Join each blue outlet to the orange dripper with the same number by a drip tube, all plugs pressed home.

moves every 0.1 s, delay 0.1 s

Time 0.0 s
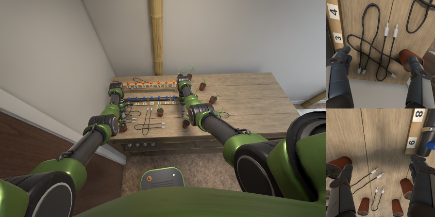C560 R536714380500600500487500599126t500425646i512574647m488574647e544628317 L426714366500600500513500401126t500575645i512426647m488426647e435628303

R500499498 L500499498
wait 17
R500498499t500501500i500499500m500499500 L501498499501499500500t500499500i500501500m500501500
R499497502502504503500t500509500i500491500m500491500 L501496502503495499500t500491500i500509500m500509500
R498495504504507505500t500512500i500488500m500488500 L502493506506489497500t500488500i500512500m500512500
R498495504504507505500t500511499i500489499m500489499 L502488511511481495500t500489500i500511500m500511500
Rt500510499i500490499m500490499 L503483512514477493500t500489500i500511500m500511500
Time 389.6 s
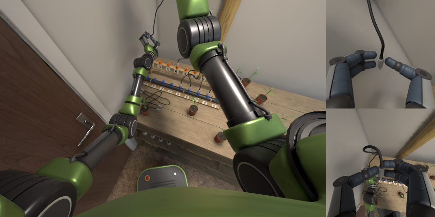C560 R503527428517577562598492483005t500489628i512511630m488512630e526552341 L479607445488470594574561529015t500516629i512485631m488485631e456627303

Lt500495500i500505500m500505500
Lt500498499i500501499m500501499
Lt500497497i500502498m500503498
Lt500495495i500503497m500504496
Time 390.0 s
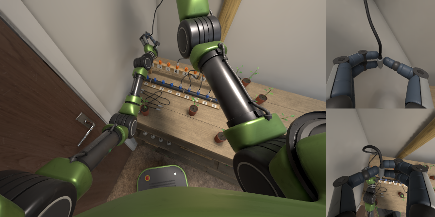C560 R503527428517577562598492483005t500489628i512511630m488512630e526552341 L479607445488470594574561529008t500513629i512488630m488488631e456627303

Lt500495496m500504497
L500499498t500495498i500504499m500505498
L501499498t500495498i500504499
hold
hold
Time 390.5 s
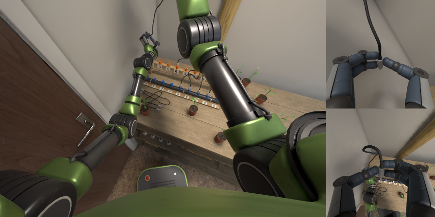C560 R503527428517577562598492483005t500489628i512511630m488512630e526552341 L479607445488470594574560529006t500512628i512489630m488488630e456627303

L500499498
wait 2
R504508501502499499500t500510494m500491496 L512497494498504498500t500492495i500506497m500507496
R509517505503499498500i500492496 L526495490495508495500t500490494i500508496m500509496
R515529508506500497500 L546496484493511492500
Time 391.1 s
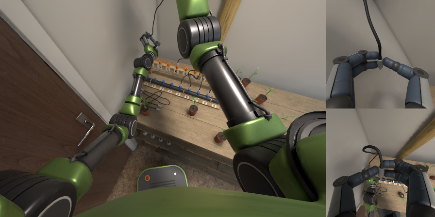C560 R503527429517576562598492483005t500489628i512511630m488512630e526553341 L480607445489470595575560528006t500512628i512489630m488488630e456627303

R519534508509501496500 L560499479491513491500m500509496
R521535506512503496500 L570508476492511493500
R522532503514506496500 L574516474492508496500t500490494
R522533503516507496500 L575525474493505498500
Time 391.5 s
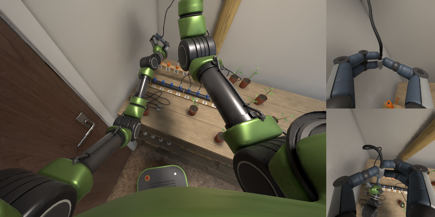C560 R509538432520569569598490482005t500489628i512511630m488512630e528568342 L499607438500480598583555511005t500511627i512489629m488489630e461628300

R522537505518507495500 L572528473493504497500
R523549512520505494500 L564528476489505492500
R524560518521502494500 L554524479485507486500
R524566520520500494500 L541518483481509482500
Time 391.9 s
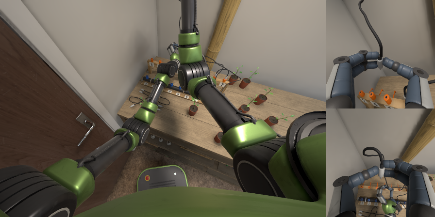C560 R517552435529552580595490472005t500489628i512511630m488512630e530591338 L524617430505490599586551501005t500511627i512489629m488489630e471629297

R523565518518499494500 L530512486481510480500
R522559513514499495500 L521508489482510481500
R519551508511499495500 L516506490485510483500
R516541504509499497500 L512509491488509486500
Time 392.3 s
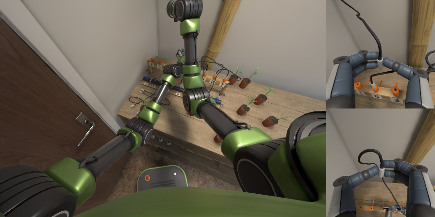C560 R526574442532531589595489470005t500489628i512511630m488512630e537615326 L537623425516510598594529482005t500511627i512489629m488489630e473627297

R513532502507499497500 L509514492491507489500
R509521501 L505524494494505493500
R505511500502500499500 L502533496497503496500
R501504499501500500500 L500533497
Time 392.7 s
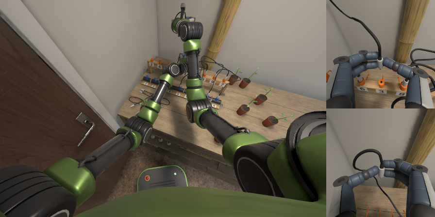C560 R531587444532522592595488470005t500489628i512511630m488512630e541625320 L542629422527520594595512471005t500511627i512489629m488488630e472627298

L499528498
L498516498500500500500
hold
hold
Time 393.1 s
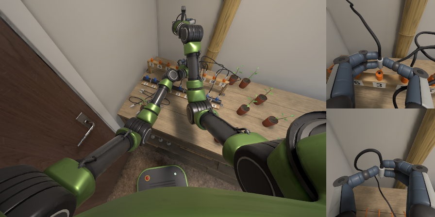C560 R532588444532521592595488470005t500489628i512511630m488512630e542626319 L542639422528520594595510470005t500511627i512489629m488488630e472628297

hold
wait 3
L499499499
R498498499
hold
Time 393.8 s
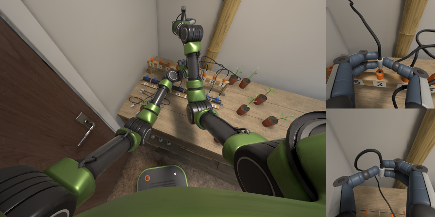C560 R532588444532521592595488470005t500489628i512511630m488512630e542626319 L542640422528520594595510469005t500511627i512489629m488488630e472628297

hold
hold
L498501498499500500500
L498503498497500500500
L498505498
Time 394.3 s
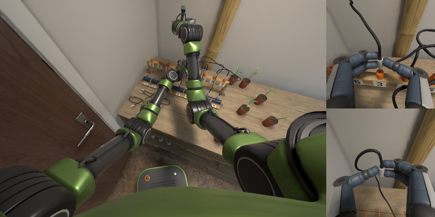C560 R532588444532521592595488470005t500489628i512511630m488512630e541626319 L542640422528521594595510469005t500511627i512489629m488488630e472628297

L498506498
L499506498
L499506499
hold
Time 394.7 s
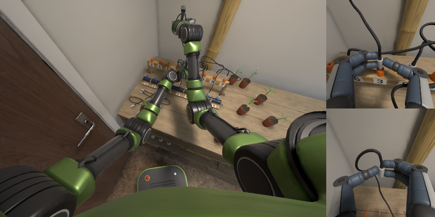C560 R532588444532521592595488470005t500489628i512511630m488512630e541626319 L541643422528523593595509469005t500511627i512489629m488488630e471628297

R499499498
hold
hold
Lt500495498i500503499m500511494
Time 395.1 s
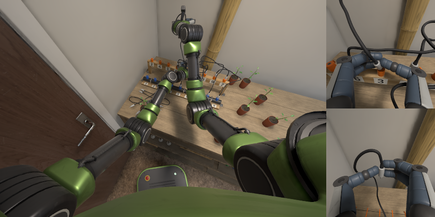C560 R532588444532521592595488470005t500489628i512511630m488512630e542626319 L541643422528523593595510469000t500506624i512495627m488487631e472628297

Lt500496499i500502500m500511495
Li500501500m500510495
Lt500497500m500510496
Lt500498500i500500501m500509496
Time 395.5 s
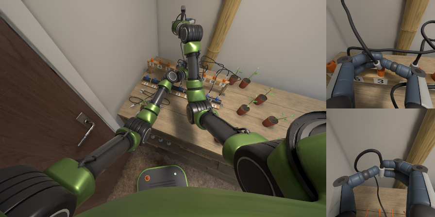C560 R532588444532521592595488470005t500489628i512511630m488512630e542626319 L541643422528523593595510469000t500506625i512495628m488487631e472628297

Lt500499501i500499501m500508497
L500497498t500500501i500498501m500507497
L500495498t500501502
L500492498i500498501m500506498
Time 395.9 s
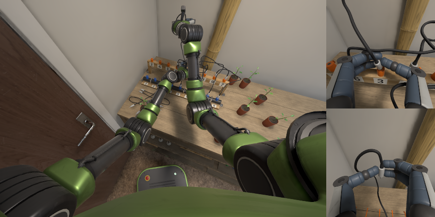C560 R532588444532521592595488470005t500489628i512511630m488512630e542626319 L541643422528523593595510469000t500508627i512494629m488486632e472628297

L500490498t500501501i500498501
L499490499
L499492499
L499494499
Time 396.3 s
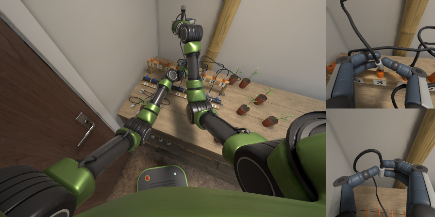C560 R532588444532521592595488470005t500489628i512511630m488512630e541626319 L541640422528523593595509469003t500510629i512492630m488489632e471628297

hold
Lm500503499
hold
hold
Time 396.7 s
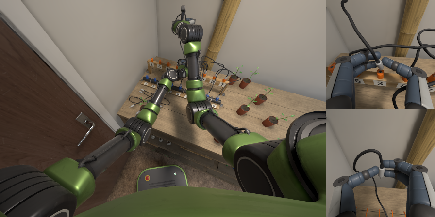C560 R532588444532521592595488470005t500489628i512511630m488512630e541626319 L541639422528523593595509469003t500510629i512492630m488489632e472628297

hold
hold
L499499499499500504500
L500499499497500507500
L501499500496500510500
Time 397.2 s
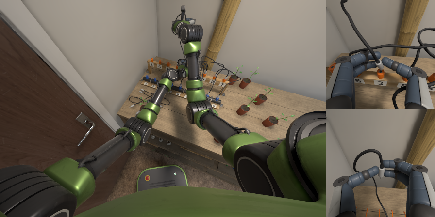C560 R532588444532521592595488470005t500489628i512511630m488512630e541626319 L541640422527524593594511469003t500510629i512492630m488489632e472628297

L501499500496500511500
L501500500496500512500
L501499500496500511500
L501499500496500511500
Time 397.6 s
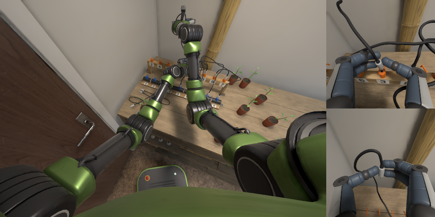C560 R532588444532521592595488470005t500489628i512511630m488512630e541626319 L542640423524532592592522468003t500510629i512492630m488489632e473625299

L500500500496500511500
L500500500
L500502499
L499503498499500501500
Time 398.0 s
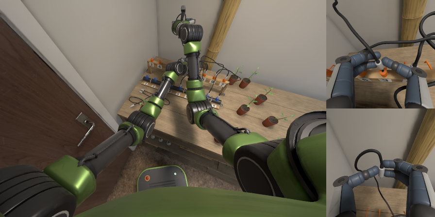C560 R532588444532521592595488470005t500489628i512511630m488512630e541626319 L542641423520538590589531467003t500510629i512492630m488489632e476622301

L499504498
L499505499
L499505499
L499503499
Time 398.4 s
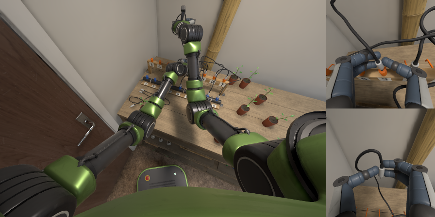C560 R532588444532521592595488470005t500489628i512511630m488512630e541626319 L542643423520539590589532467003t500510629i512492630m488489632e476621302

hold
hold
hold
hold
